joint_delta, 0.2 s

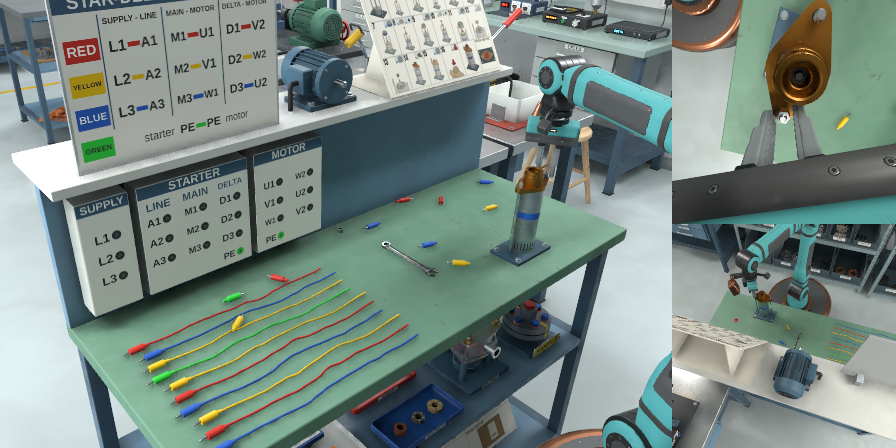R joints 15 -13 102 0 91 40, 501 -122 202, 0 0 -100, 82 57 0, 20. Base. Camera -304 1097 811, 70 -53 -48, -60 -80 2

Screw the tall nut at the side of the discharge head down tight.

R501500500500500199500 B500500500
